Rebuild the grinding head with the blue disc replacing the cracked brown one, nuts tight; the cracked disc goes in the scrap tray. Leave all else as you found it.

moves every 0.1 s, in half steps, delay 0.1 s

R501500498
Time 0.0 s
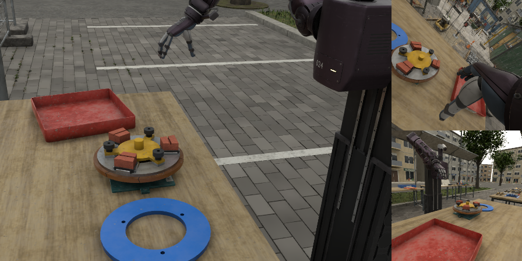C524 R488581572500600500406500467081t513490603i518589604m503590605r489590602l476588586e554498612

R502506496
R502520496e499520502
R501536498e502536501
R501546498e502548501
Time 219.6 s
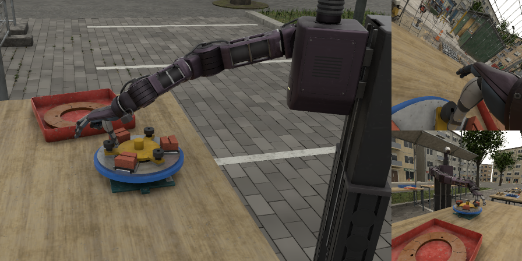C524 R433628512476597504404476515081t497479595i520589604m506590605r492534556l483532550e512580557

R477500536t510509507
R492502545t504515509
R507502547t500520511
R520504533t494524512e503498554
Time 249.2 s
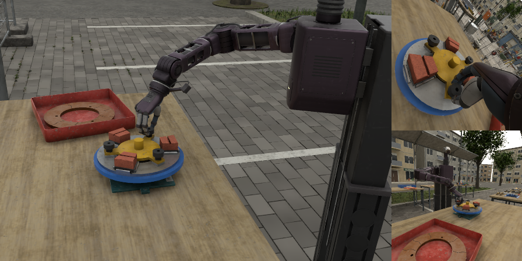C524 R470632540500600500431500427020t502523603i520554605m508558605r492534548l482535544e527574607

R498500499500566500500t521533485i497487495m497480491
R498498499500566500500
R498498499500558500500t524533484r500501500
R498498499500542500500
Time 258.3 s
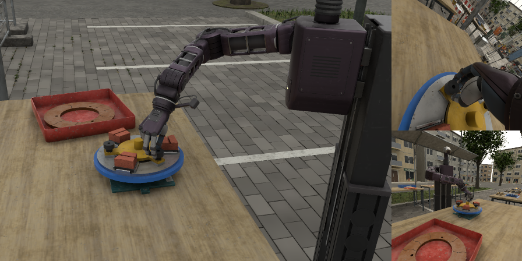C524 R478632506499600500452499412015t507526603i521557605m505551603r491536547l482535543e515575586

Rt500499500i500501500m499501500
Rt500497500i501503500m500503500
Rt501496500i501505500m500504500
Rt505486501i500513500m500514501r500500502l500500502
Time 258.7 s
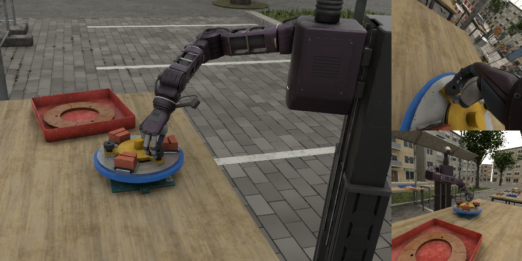C524 R478632505499600500452499412021t504523603i521559605m504554604r491536547l482535543e515575586

Rt508485501i499510500m501516501r500499503l500499502
Rt508487501i499504500m501512501r500498506l500498505
Rt504497500m501504500l500499503
Rt501501500m501499500r500500503
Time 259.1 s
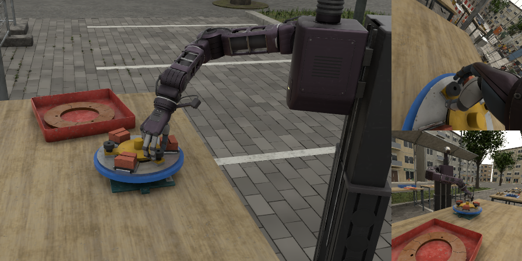C524 R479632505499600500452500412048t512508604i520569605m505569605r492534551l482533546e515575586

Rr500500502l501500501
R506500496r500500502l501500501
R510500493501500498500t500501501l500500501
R505500494r500500502l500500501
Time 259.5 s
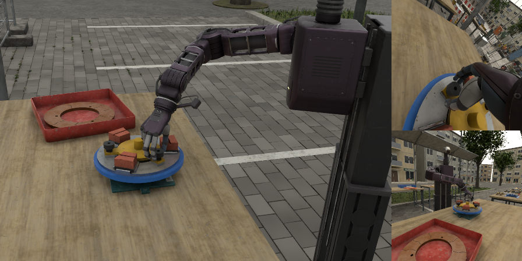C524 R479632505500600500452500412045t513510604i520568605m505567605r492534554l482533548e515575586

R497498497r500500501l500500501
R494498499l500500501
Rl500500501
R501498498
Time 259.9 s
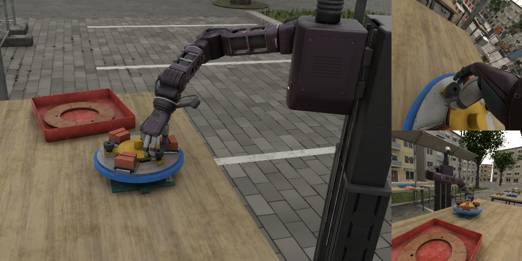C524 R479632505500600500452500412044t513511605i520568605m505567605r492534555l482533549e515575585

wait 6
R502500501
hold
R501500498
hold
Rt500503500i500496500m500497500
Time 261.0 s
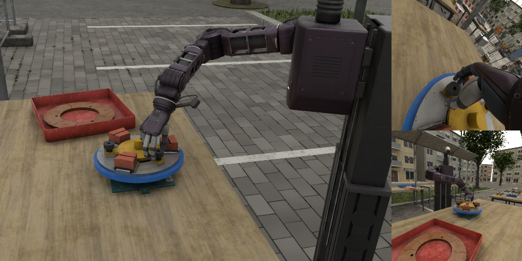C524 R479632505500600500452500412044t513511605i520568605m505567605r492534555l482533550e515575586

R505500498t500512500i500488500m500488500
R508498497i500488500
Rt500512500i500488500m500488500
Rt501506498i499497499m500498499
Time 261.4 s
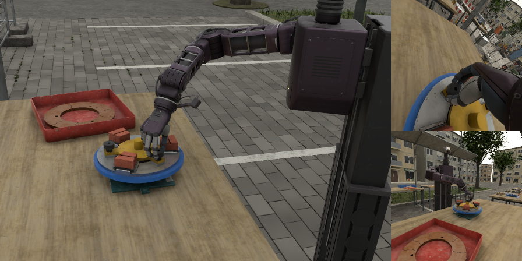C524 R479632505500600500452500412027t512519605i520558606m505558606r492534555l482533550e515575586

Rt502520493i498492497m500492496r500500498l501500499
Rt504533486i497486494m499487493l501500498
Rt504535484i498484494m499485493r500500497
Rt505535484i498481494m499483493l501500498
R502498496500502500500r500500498l501500498
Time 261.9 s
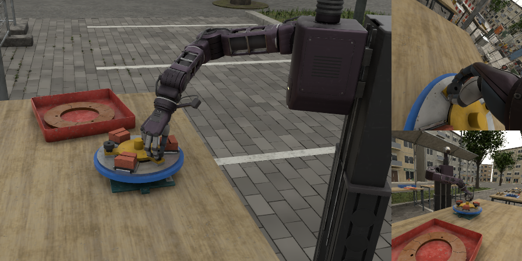C524 R479632505500600500452500412023t512522604i520557605m505557605r492534553l482533548e515575586

R503498497500512500500r500500498
R505498498500524500500i497481493r500500498l500500498
R506498496500534500500
R504498495500542500500r500500498l500500498
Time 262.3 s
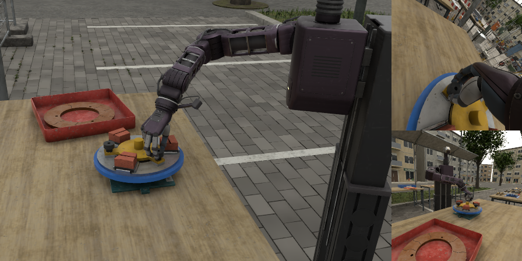C524 R480632505500600500445500417022t511522604i521557605m504557605r492534551l483533546e515576586

R504498495500548500500
R504498495502548501500
R503498495502548501500t509534484m500483492r500501498l500501499e496510480
R503498495500548500500
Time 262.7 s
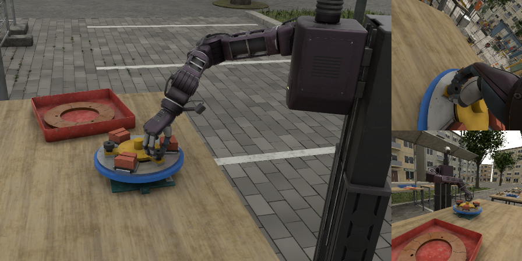C524 R480632505500600500421500438022t509522604i521556605m504557605r492534549l482533544e516580584

R502498496500546500500
R501498498501548498500t515534484m500482492r500501499l500501499e488492468
R501498498503548499500e482470463
R501498498502548501500t518534484e481462460
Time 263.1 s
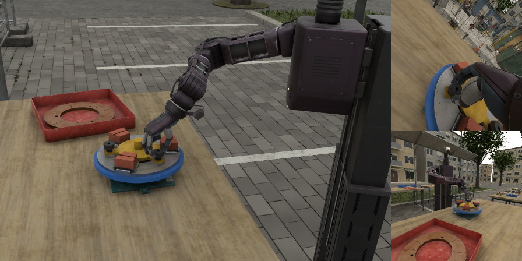C524 R480632504501600499405500468020t504523603i521554605m504557605r492535548l482534543e514581579

R501498498502538501500e485470465
R501496498500526500500t520535484r499501500
R503496499501520498500e493482481
R503498499501518498500t521535483e492478479
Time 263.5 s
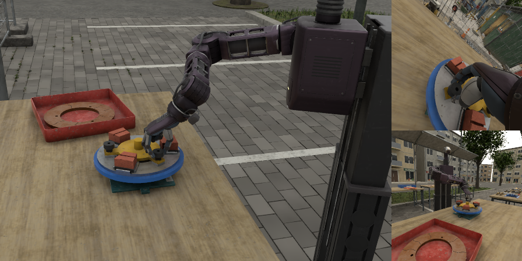C524 R479632504500600500400500493020t503523603i521554605m505557605r492535547l482535543e511575573

R501498498502518501500e492474479
R503498499500500500500t522535482i496483493e500500500
hold
hold
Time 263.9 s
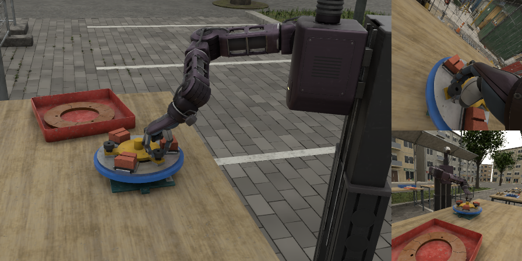C524 R479632504500600500400500500020t504523603i522554605m505557605r491536547l482535543e510572571

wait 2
Rt517532486m500483492
Rt510515496i497492498m500492497
Rt500499500i500501500m499500500
Rt500498500i500503500m499502500
Rt501496500i501505500m499504500
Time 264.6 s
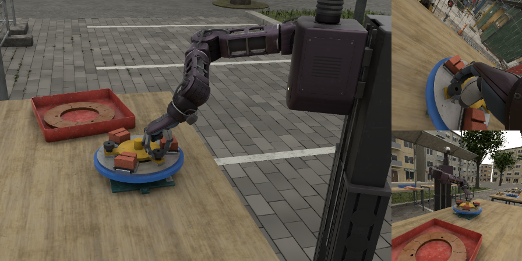C524 R479632504501600500400501498022t504522603i522555605m505558605r491536547l482535543e511573571

Rt505487500i500513500m500513500r500499502l500499501
Rt508473499i499524500m500525499r500499503l500498504
Rt507479500i498520500m501519500r501497504l500499503
Rt504488500i498512500m501509500r500499505l501499505
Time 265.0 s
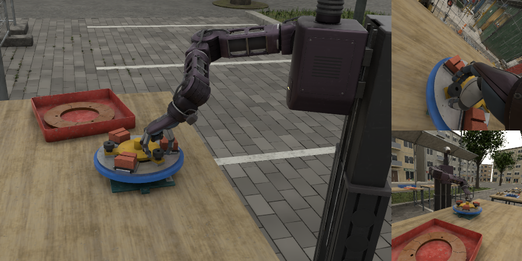C524 R480632504501600500400501499049t508509604i523568605m505571605r491535549l482534544e511573571

Rt502499501
Ri499501500r500501503
R503488499r500500502e497482501
R503472499l500500501e494460495
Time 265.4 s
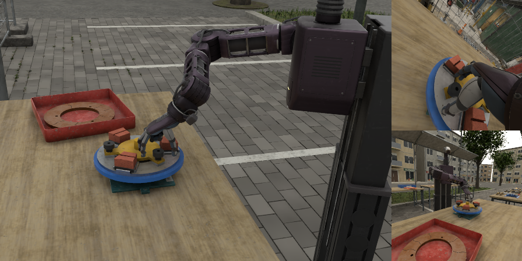C524 R480632504501600500400501499071t512497604i521580605m505581605r491534554l482533549e511573571

R504448500l500500501e493434497
R509428504l500500501
R524420520500506500500
R543426540500510500500e514370513
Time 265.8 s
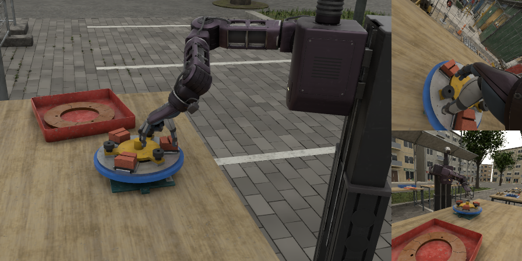C524 R480622505501600500400501499070t512498605i520581605m505581605r492534555l482533550e510562572

R557436553502512501500e524346509
R564444558503516499500e534366511
R564452556501516498500e540392514
R559456554501514498500e544406509
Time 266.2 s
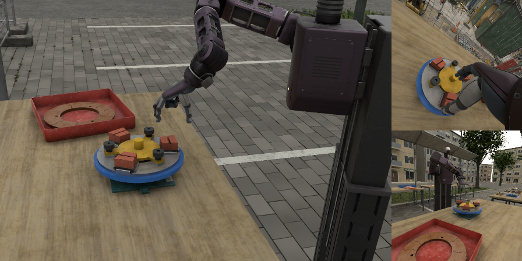C524 R491608515500600500400500508070t512498605i520581605m505580605r492534555l482533550e514536575

R547466542503510499500e541422501
R533476529503508499500e535438496
R517488515e522464495
R505494503500502500500
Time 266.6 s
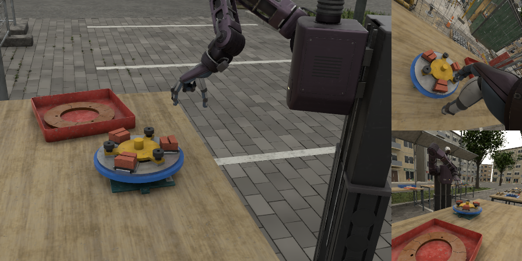C524 R501601524500600500401500515070t512498605i520581605m505580605r492534555l482533550e522519576

R501500498
hold
hold
hold
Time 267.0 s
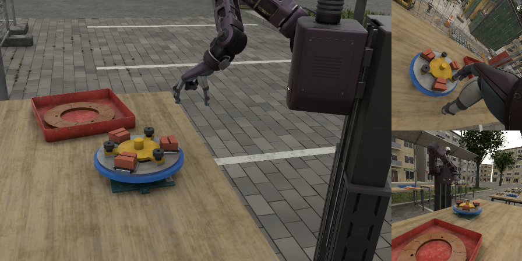C524 R501601525500600500401500516070t512498605i520581605m505580605r492534555l482533550e524517576

hold
hold
hold
hold
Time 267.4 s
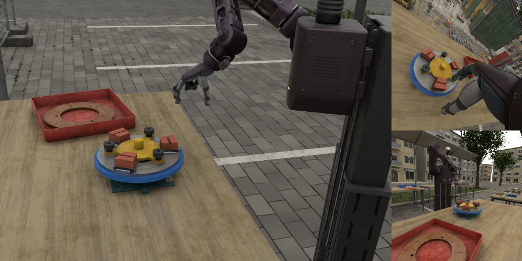C524 R501601525500600500401500516070t512498605i520581605m505580605r492534555l482533550e524518576

hold
hold
hold
hold
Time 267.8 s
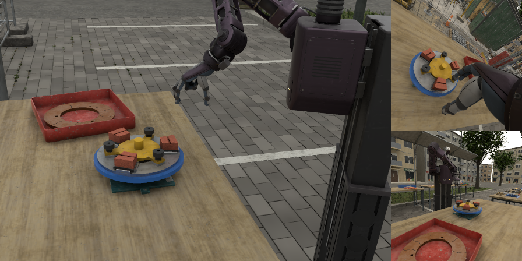C524 R501601525500600500401500516070t512498605i520581605m505580605r492534555l482533550e524518576

done
